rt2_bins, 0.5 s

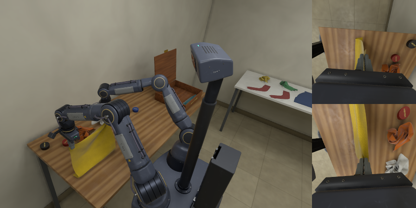R 552 -35 232, 0 0 -100, 100 -5 0, 2. L 562 212 207, 0 0 -100, 100 -5 0, 3. Base. Camera -144 619 1006, 40 -73 -55, -84 -54 11

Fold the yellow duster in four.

0 126 128 173 128 128 128 249 128 128 174 128 128 128 249 128 128 128
